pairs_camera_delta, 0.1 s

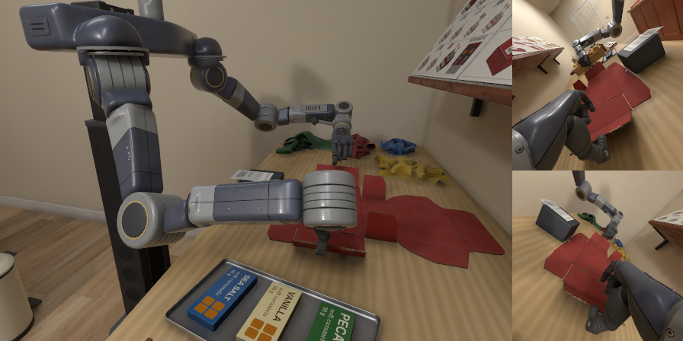R 137 133 576, 11 79 60, 31 -60 74, 31, tips 15 15 107, 16 79 108, 6 44 74, -10 40 66, -22 39 60. L 270 -13 978, -8 100 4, 26 -2 97, 31, tips 16 -15 107, 16 -78 108, 6 -44 75, -10 -40 66, -21 -39 60. Base. Camera 378, -1 -94 -34

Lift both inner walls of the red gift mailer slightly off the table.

R: position x=+6 y=-16 z=+15 rotation rx=-1.8 ry=-0.3 rz=+0.4 grip=-2 thumb thumb_x=+0 thumb_y=+2 thumb_z=-1 index index_x=+0 index_y=+0 index_z=+0 middle middle_x=+0 middle_y=+0 middle_z=+1 little little_x=+0 little_y=+0 little_z=+0 | L: position x=-7 y=-4 z=-22 rotation rx=+2.0 ry=+0.1 rz=-0.6 grip=-3 thumb thumb_x=+0 thumb_y=-2 thumb_z=-1 index index_x=+0 index_y=+0 index_z=+0 middle middle_x=+0 middle_y=+0 middle_z=+0 ring ring_x=+0 ring_y=+0 ring_z=+0 little little_x=+1 little_y=+0 little_z=+0 | base forward=+0 left=+0 turn_left=+0.0
